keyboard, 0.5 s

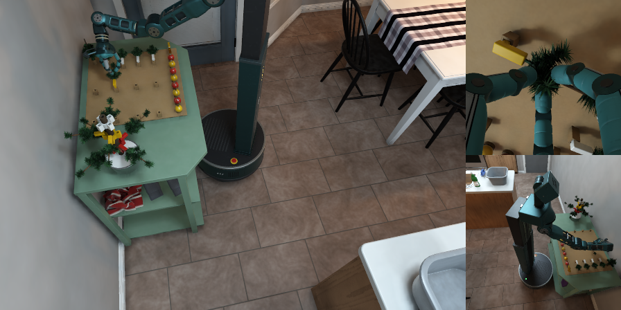R -599 1133 1220, 4 98 -17, -9 17 98, 19, tips 0 -17 152, 16 9 152, -16 9 152. Base. Camera 2048, 2 85 53, 100 -2 0

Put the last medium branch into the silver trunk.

> r26 x15
